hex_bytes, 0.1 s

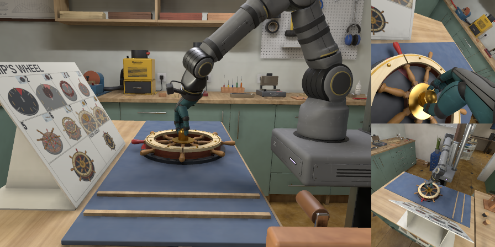R -6 201 804, 4 99 -13, -33 14 93, 21, tips 7 22 104, 18 55 105, 4 57 105. Base. Camera 268, 0 21 98, 100 -1 0

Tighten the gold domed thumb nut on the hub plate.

8007F08038067BA60EEB9800800800800800800800800800800800800
